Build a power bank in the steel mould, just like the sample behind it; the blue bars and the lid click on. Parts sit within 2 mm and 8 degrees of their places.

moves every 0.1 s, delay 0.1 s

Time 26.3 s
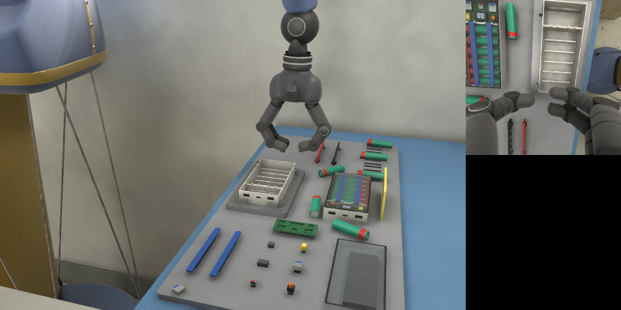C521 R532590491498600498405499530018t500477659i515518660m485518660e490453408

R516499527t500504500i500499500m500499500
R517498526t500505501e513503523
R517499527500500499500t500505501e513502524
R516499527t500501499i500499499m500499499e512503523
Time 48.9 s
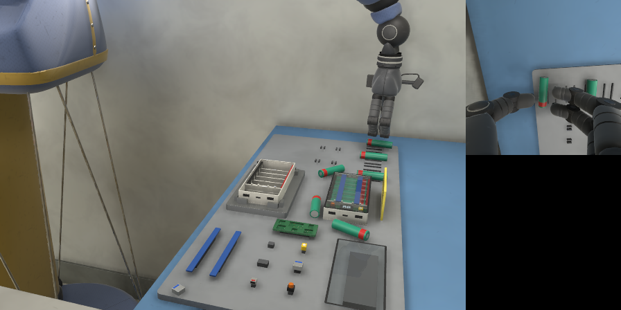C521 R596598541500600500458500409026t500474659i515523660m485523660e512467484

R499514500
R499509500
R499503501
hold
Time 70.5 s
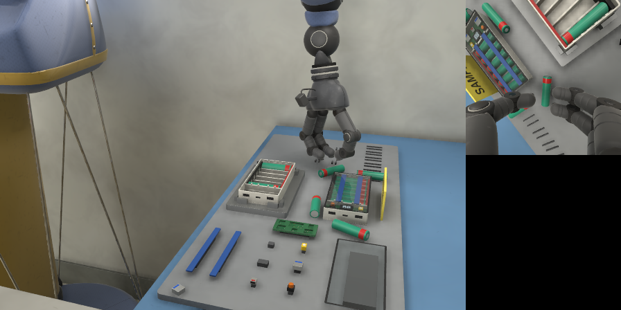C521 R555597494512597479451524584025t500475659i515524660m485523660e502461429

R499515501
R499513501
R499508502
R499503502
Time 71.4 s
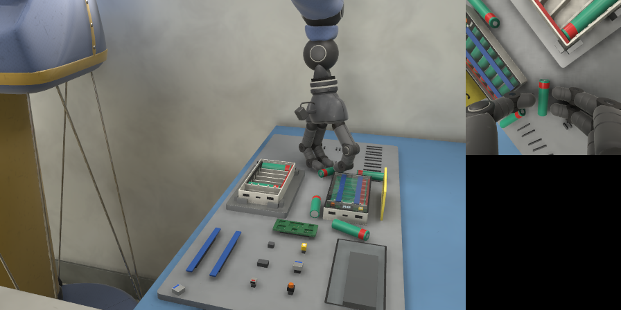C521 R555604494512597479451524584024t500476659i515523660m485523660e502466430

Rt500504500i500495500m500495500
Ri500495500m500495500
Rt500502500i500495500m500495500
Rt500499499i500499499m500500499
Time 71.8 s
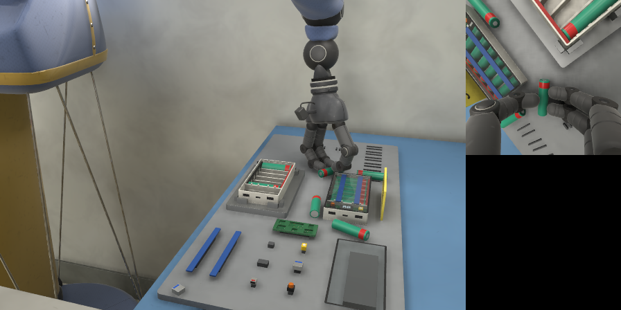C521 R555604494512597479451524584011t500483659i515517660m485516660e502466430

Rt500501498i500499499m500499499
Rt500503497i500498498m500498498
hold
Rt500504498i500497499m500497499
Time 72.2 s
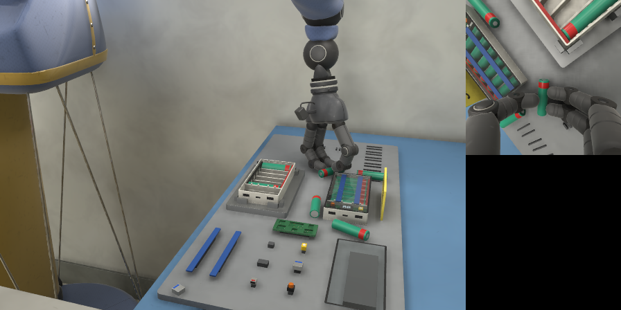C521 R555604494512597479451524584011t500482659i515516660m485516660e502466430

Rt500505498m500496499
Ri500496499
Rm500496498
hold
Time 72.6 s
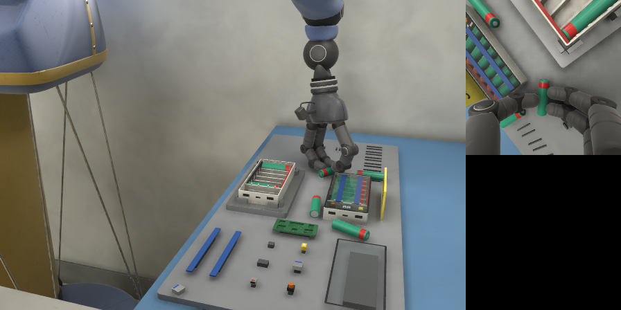C521 R555604494512597479451524584010t500482659i515516660m485515660e502466430

R500498501
R500495501
R499489501
R497480500500497500500
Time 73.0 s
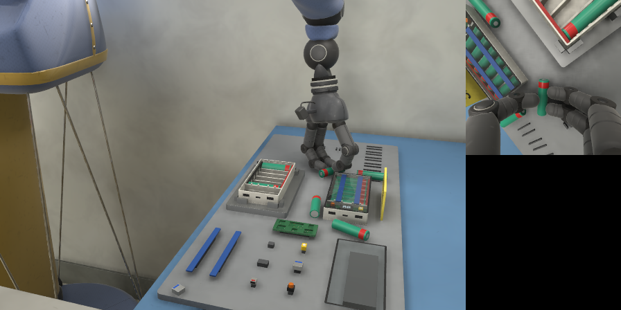C521 R555604494512597479451524584010t500482659i515515660m485515660e502465430

R495474500500493500500
R491475498499485500500
R487480496499477501500e490481483
R483488495499469502500e488483479
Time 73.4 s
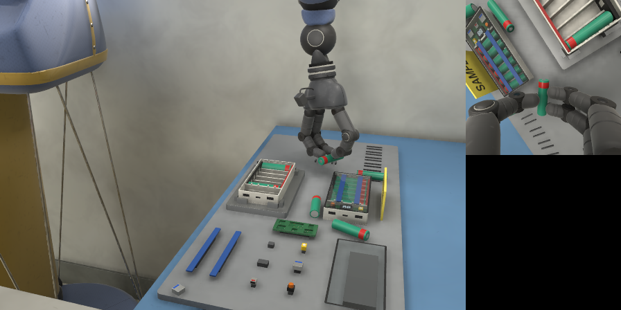C521 R553595494515597480442525578010t500482659i515515661m485515660e500459426

R481495495499464502500e486487475
R480498495499463501500e485491473
R480498495499463501500e483493470
R480498495499462501500e482494470
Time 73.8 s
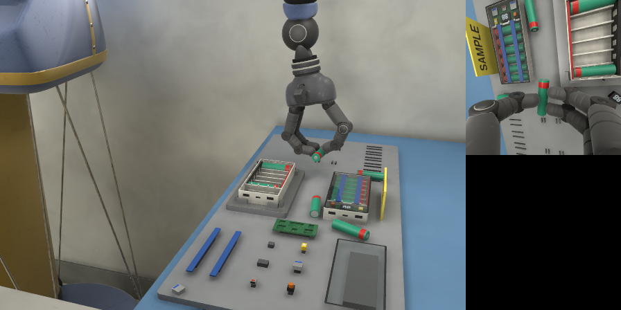C521 R546592491521597488412524540010t500482659i515515661m485515660e495452417

R480499494499462501500e482495472
R481499494499462501500e481496471
R481498494499463501500e481495473
R480499495499463501500e479508467
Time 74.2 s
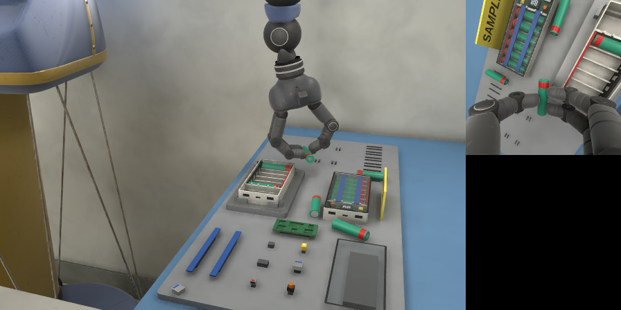C521 R538592489524597498404523487010t500482659i515515661m485515660e488448406

R480498495499462501500e477517464
R480500494499462500500e477512467
R481499494499462500500e480507474
R482498495499463500500e479514472
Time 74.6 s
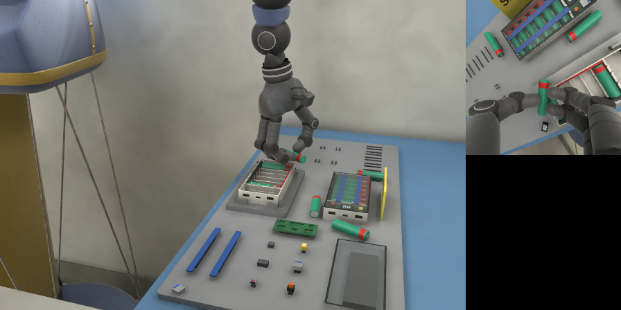C521 R530592486521597509425522438010t500482659i515515661m485515660e479451393

R483499496499466500500e481515475
R486501496499473499500
R490501498499480499500
R494504500500489500500
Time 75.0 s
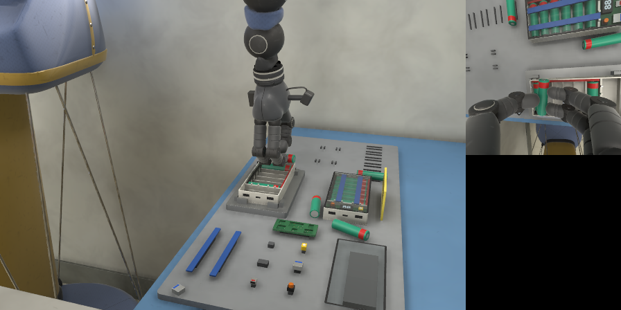C521 R523593484515597516463521410010t500482659i515515661m485515660e473455385

R498506501
R499504501
R499501501500500500500
hold
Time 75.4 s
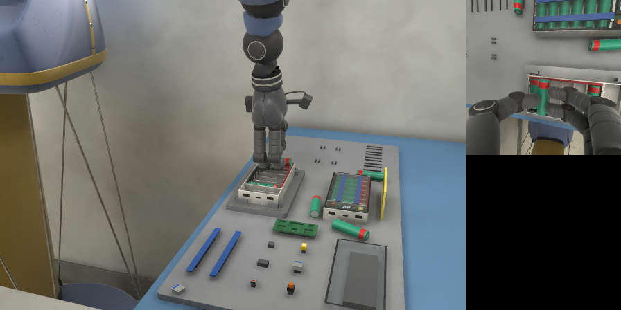C521 R522595484514597518472521406010t500482659i515515661m485515660e472456384

hold
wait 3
R499500501
R499502501
R499503501
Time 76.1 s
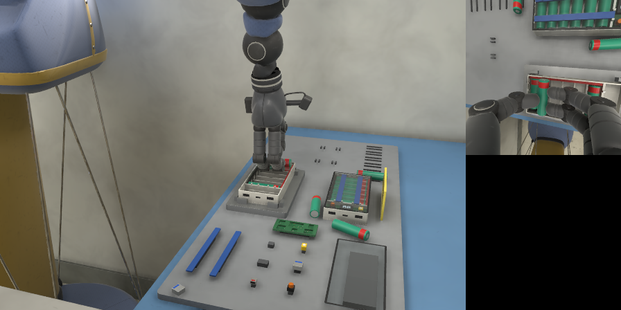C521 R522595484514597518472521406010t500482659i515515661m485515660e472456384

R499503501499501499500
R497502502
R496501503500500500500
R497501502501499502500
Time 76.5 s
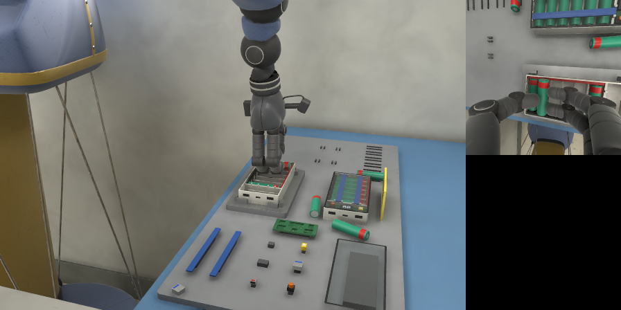C521 R521597484515597517471521406010t500482659i515515661m485515660e473457384

R499502501501499503500
R500503501501500504500
R500503501501500504500
R500502501501500504500
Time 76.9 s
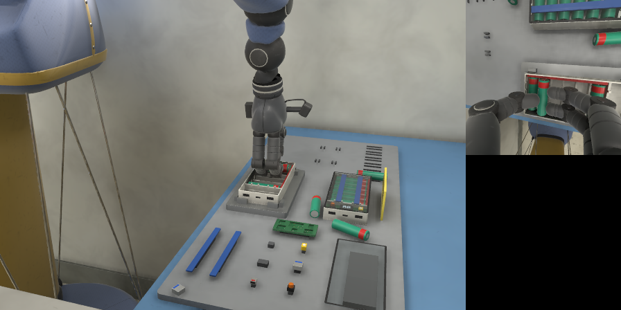C521 R521599484510598519471521407010t500482659i515515661m485515660e473459384

R499502501501500503500t500504498i500497498m500497499
Rt500501499i500499499m500499499
Rt500499500i500501500m500501500
Rt500498500i500502500m500502500
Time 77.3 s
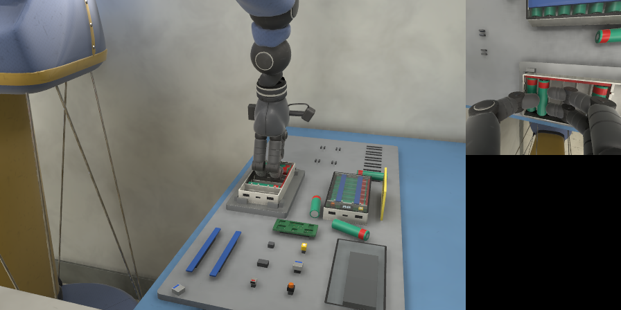C521 R521600484507598520470521407010t500482659i515515660m485515660e473460384

Rt500497500i500504500m500503500
Rt500498500i500503500
hold
hold
hold
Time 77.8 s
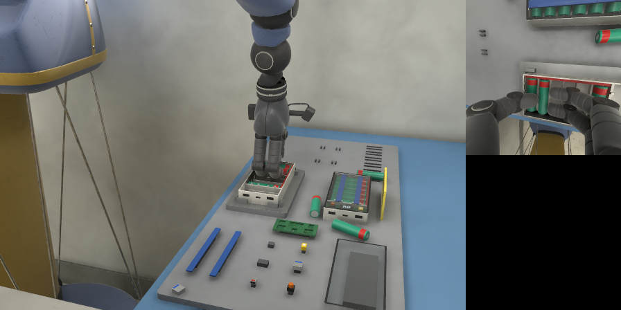C521 R521600484507598520470521407016t500480659i515519660m485518660e473460384

hold
R499494501
R499489501t500497500i500503500m500504501
R500483501500501500500
R502481501500504500500e496489498
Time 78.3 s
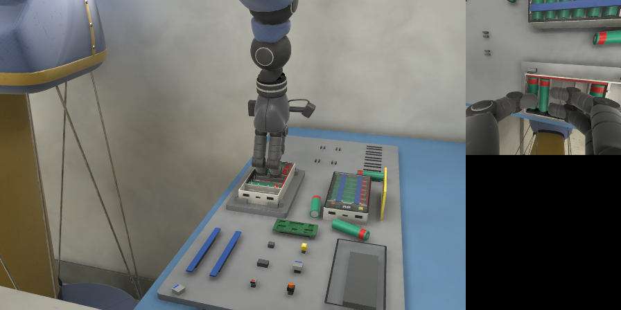C521 R521597484507598520470521407019t500478659i515520660m485520660e473458384

R507485502500511500500e500492502
R512492502500519500500m500501500
R517497503500528500500
R520499502500535500500
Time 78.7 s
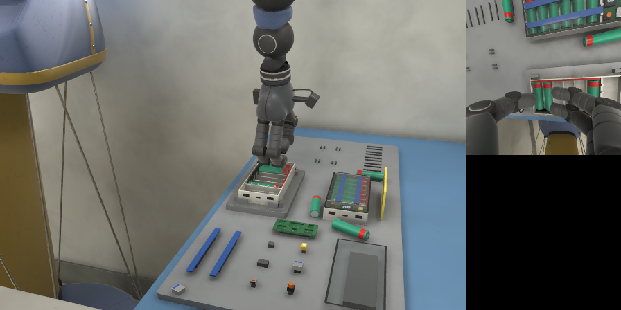C521 R525592484511598518452521415022t500477659i515522661m485522660e473455384

R523499502500537500500e511507511
R524499503500538500500e514504515
R523498503499539500500
R523498504499539499500
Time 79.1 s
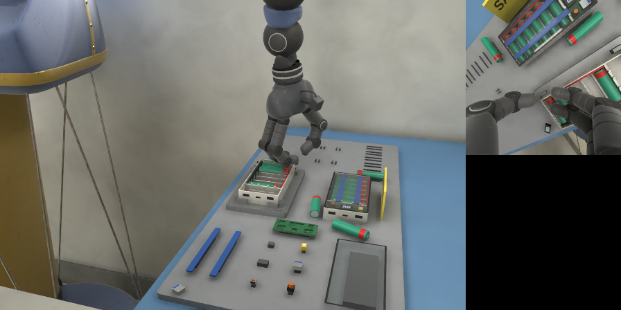C521 R535592485518598511414521453023t500477659i515522661m485522660e477458389

R524499503499539499500
R524499503500539499500e519506524
R524498503500538500500
R524498503499538500500
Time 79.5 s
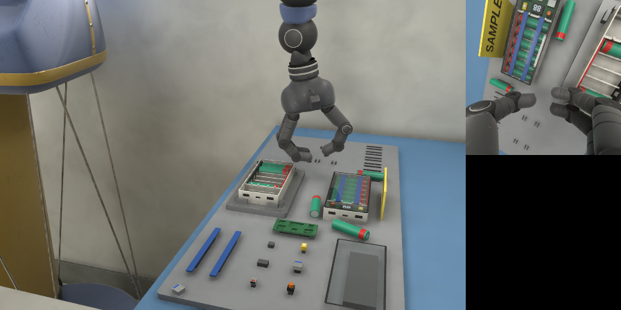C521 R546592485521598499402521507023t500477659i515522661m485522660e485460398

R524499503499538500500
R524499504499539499500
R524499503499539499500e519508531
R525499503499539499500e519498535
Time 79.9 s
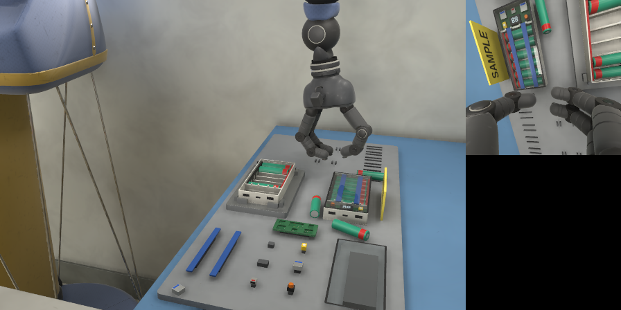C521 R556592486517598488421520558023t500477659i515522661m485522660e492464409

R525498502499538500500e519495538
R525498503500538500500e517492538
R524499502500538500500e516489540
R525498502499538499500e515492541
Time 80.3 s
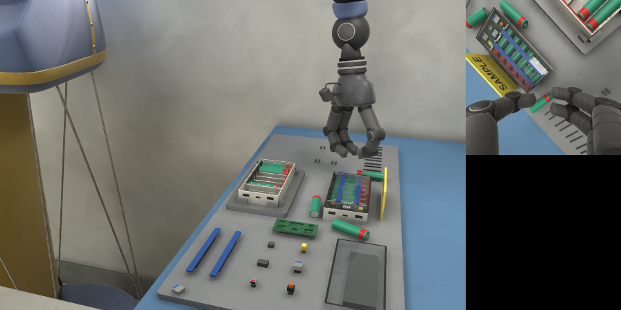C521 R567593486507598481465520591023t500477659i515522661m485522660e500461424

R525497502499537499500e514501538
R522499502500535500500e512503535
R518503501500528500500e509507527
R513506501500520499500
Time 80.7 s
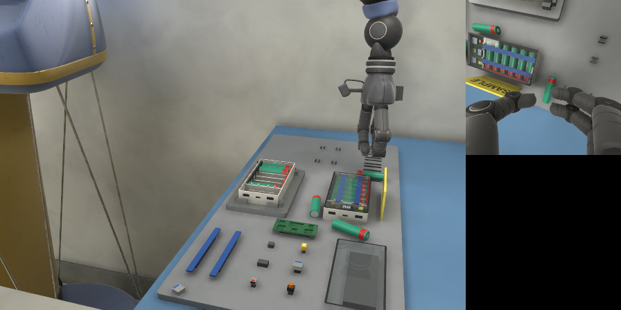C521 R577593487496598480515520597023t500477659i515522661m485522660e505459440

R506510501499511499500
R502509500
R499505501500501500500
hold
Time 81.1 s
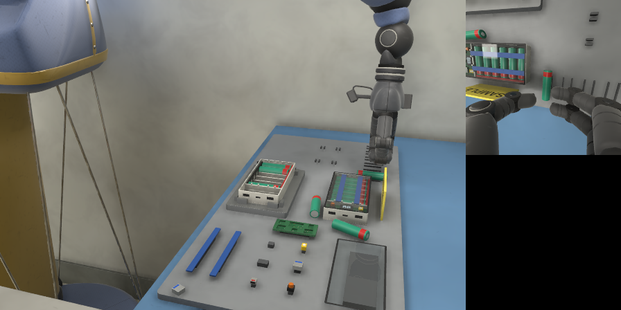C521 R579597486494598480529521593023t500477659i515522661m485522660e507464445

hold
hold
hold
R499502501
R499506501
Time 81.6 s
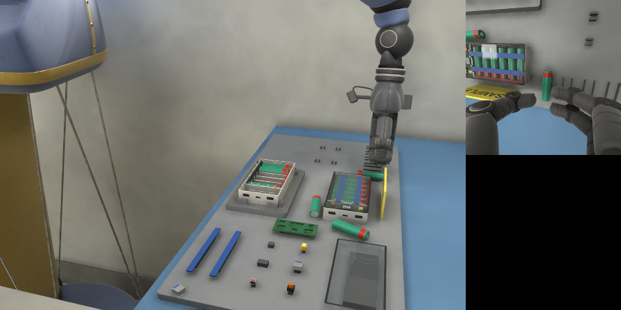C521 R579597487494598480529521593023t500477659i515522661m485522660e507464445

R499512501
R499515501
R499513501
R499508501
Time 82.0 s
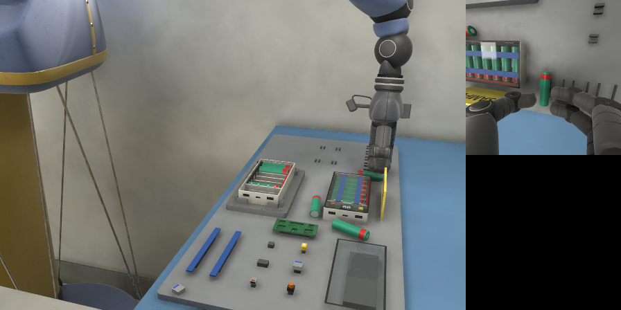C521 R579603486493598480529521593023t500477659i515522661m485522660e508467445

R499503501
hold
hold
Rt500506500i500494500m500494500
hold
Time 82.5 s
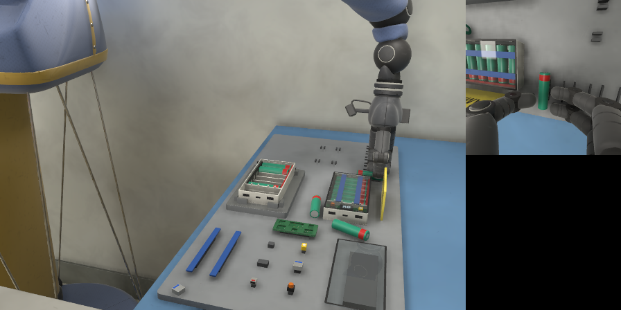C521 R579604486494598480529521593023t500477659i515522661m485522660e508469446

hold
Rt500503500i500494500m500494500
Rt500499500i500494500m500494500
Rt500498499i500500499m500498499
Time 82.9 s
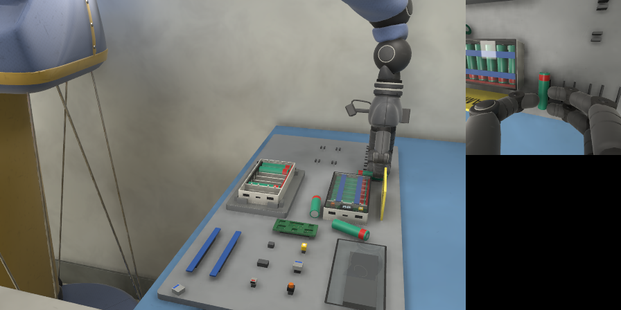C521 R579604486494598480529521593011t500482659i515516661m485516661e508469446

Rt500502498i500499498
Rt500504497i500498498m500499498
hold
Rt500504498i500496498m500496498
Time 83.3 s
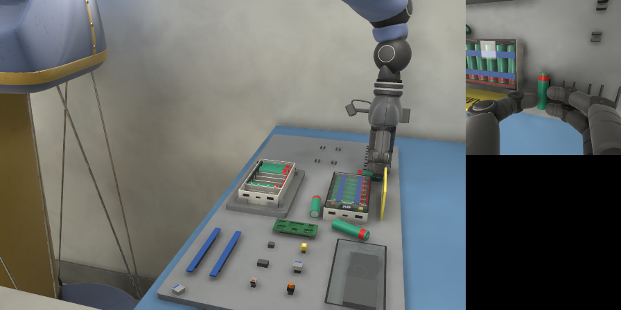C521 R579604487494598480529521593011t500481658i515515660m485515660e508469446

hold
Rt500505498i500495498
hold
hold
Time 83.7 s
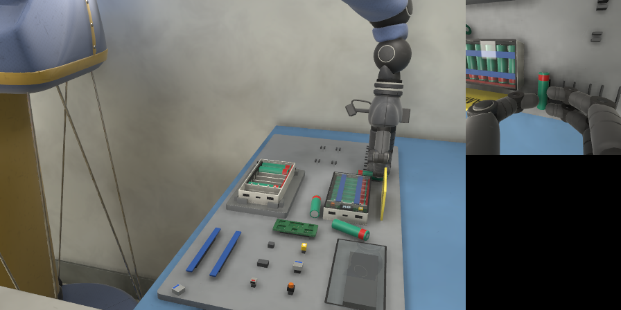C521 R579604487494598480529521593011t500481658i515515660m485515660e508469446

R499494501
R498488501
R496478500500496499500
R492472499501491500500e495478489
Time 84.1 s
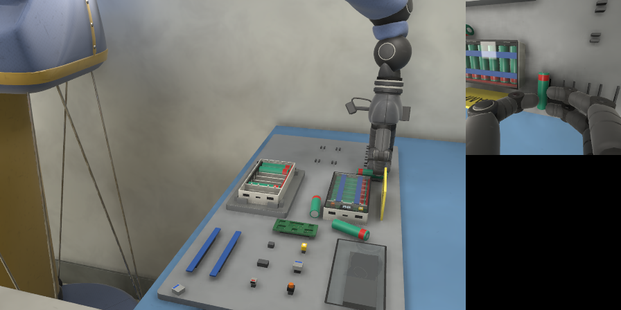C521 R579602486494598480529521593010t500481659i515515660m485515660e507468445

R485474497503482500500e492473481
R478481495504472501500e488477471
R473490493504465501500e485481465
R471497493505462502500e485483468
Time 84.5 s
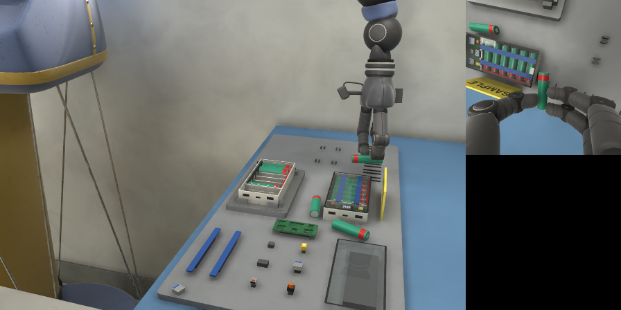C521 R574593485499598482505518598010t500481659i515514660m485515660e504457436

R470499493505460503500
R470498493505459504500
R470498492504459505500
R470498492503460505500e486496474
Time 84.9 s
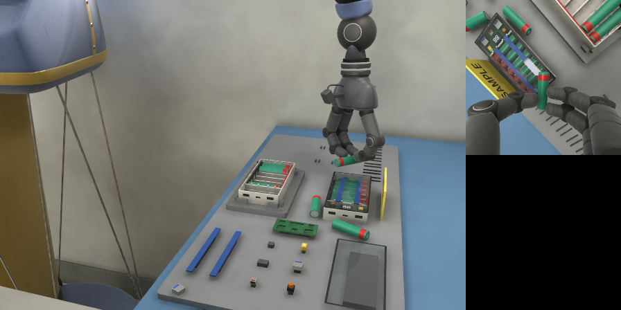C521 R562592482504599490449510585010t500481659i515514660m485515660e497449422

R470499493503460506500e487503474
R471499493502460506500
R471499493501460506500e491504483
R471498494500460506500e492504485
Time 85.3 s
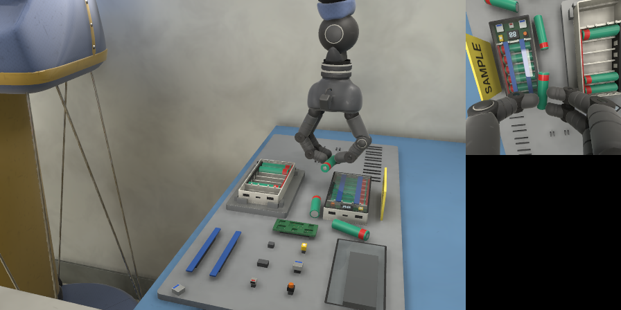C521 R549592478501600495409502542010t500481659i515514660m485514660e491446412

R471498493500460506500
R470498493499459506500e496503493
R470499494497459506500e498503495
R470500494496460506500e500496501
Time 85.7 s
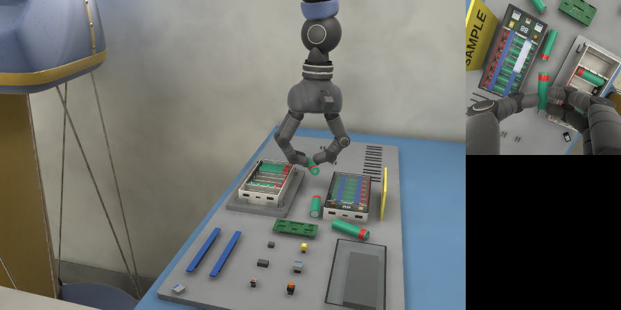C521 R537592475496600494401495484010t500481659i515514660m485514660e488446407

R471499494496460505500e500500500
R470498495495460504500e499503497
R470499494495460503500e499496500
R472499495495462503500
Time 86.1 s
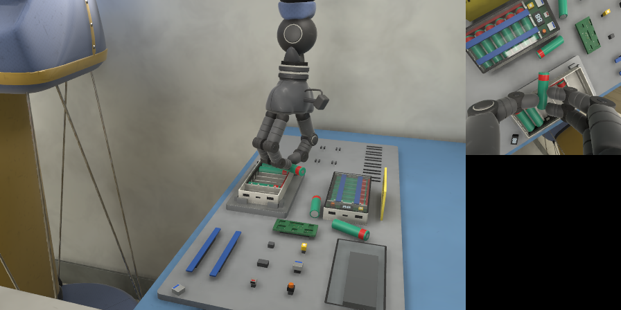C521 R526592472495599487423487438010t500481659i515514660m485514660e487446406

R476499496495469502500
R482500497496477501500e499504496
R490504498498487501500e499516492
R495507499499495501500e500521492
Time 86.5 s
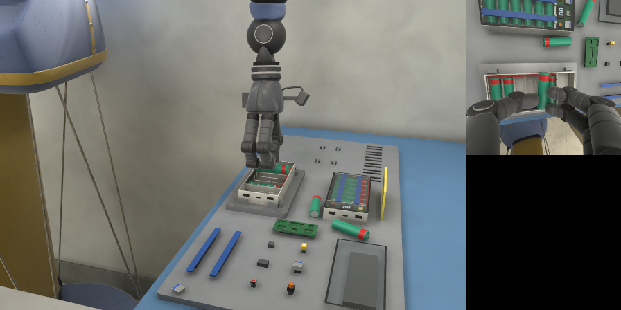C521 R515592469502598478466480408010t500481659i515514660m485514660e487443407

R498505501
hold
hold
hold
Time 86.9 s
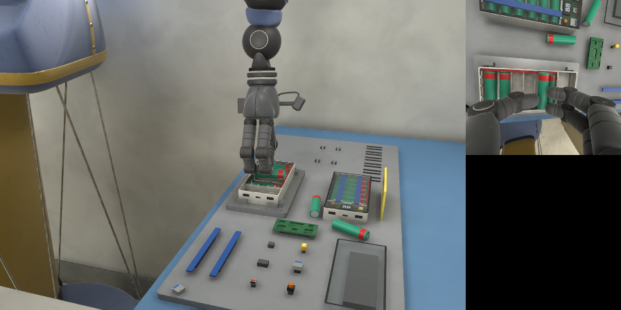C521 R514595469502597478470479407010t500481659i515514660m485514660e487448405

hold
hold
hold
R500501501
R499503502
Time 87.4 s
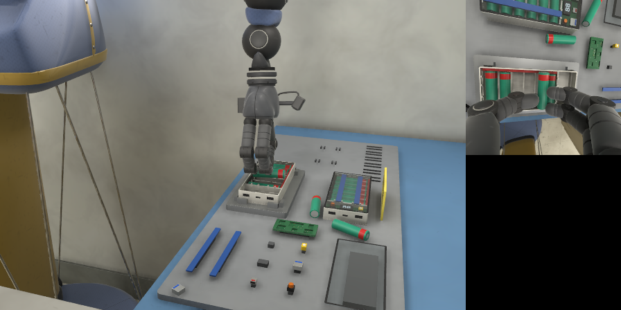C521 R514595469502597478470479407010t500481659i515514660m485514660e487448405

R499503502500501499500
R499503502
R497502502
R496501502
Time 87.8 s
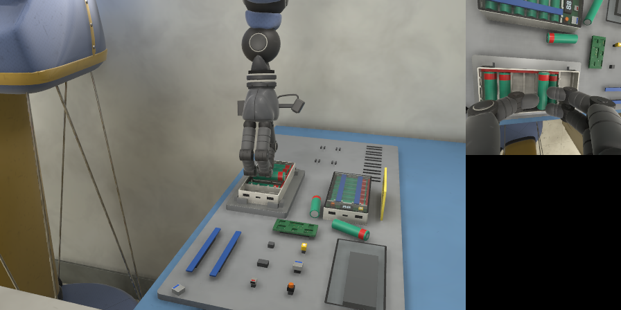C521 R514597469502597478469479407010t500481659i515514660m485514660e488449405

R497502502501500503500
R499504501502501507500
R500504501502501506500
R500502501501500504500t500504497i500497498m500497499
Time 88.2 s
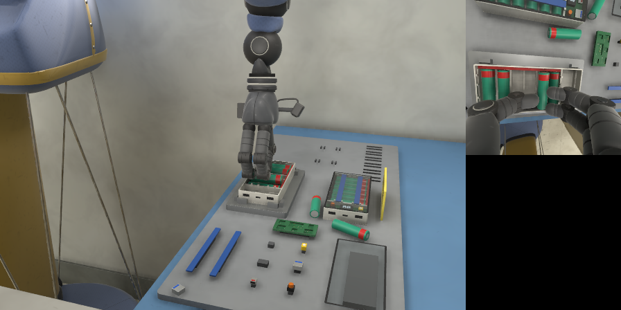C521 R513598469497598479470479407010t500481659i515514660m485514660e488451405

Rt500501499i500499499m500499499
Rt500499500i500501500m500501500
Rt500498500i500502500m500502500
Rt500497500i500503500m500503500
